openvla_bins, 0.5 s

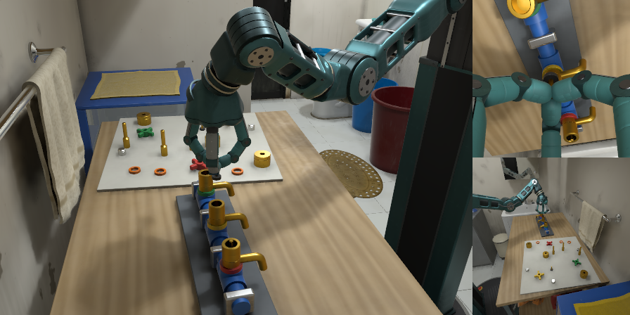R -34 19 737, 0 88 47, 83 26 -49, 1, tips 0 -8 135, 8 4 136, -8 5 136. Base. Camera 504, 0 -89 -46

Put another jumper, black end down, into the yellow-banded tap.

129 148 113 128 128 128 0 128 128 128 128 128 128 128 128 128 128 128 128
